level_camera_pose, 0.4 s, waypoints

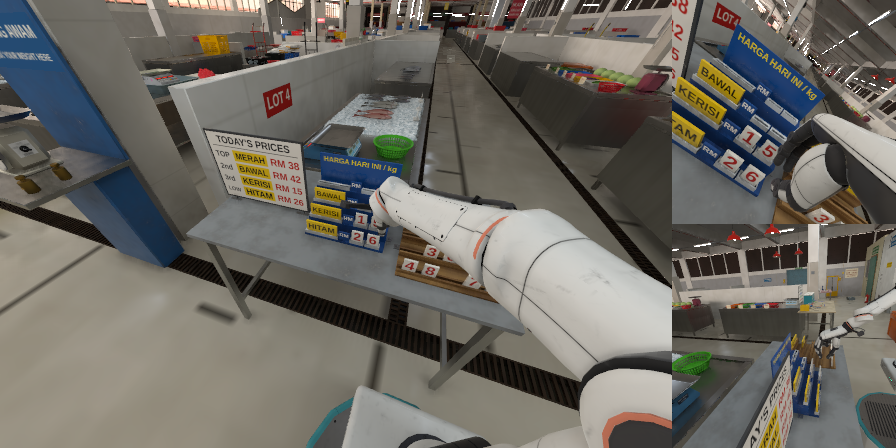R 157 504 551, 6 99 16, 31 -17 93, 20, tips 21 46 176, 34 87 178, 9 87 178, -14 57 93, -30 55 84. Base. Head 20 42. Camera 637, 0 67 75, 100 0 0
R539626388506599516531483593020t500500500i500500500m500500500r500500500l500500500 B500500500 E500500

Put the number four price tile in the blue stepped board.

R562635366503600509532491594020 E499500
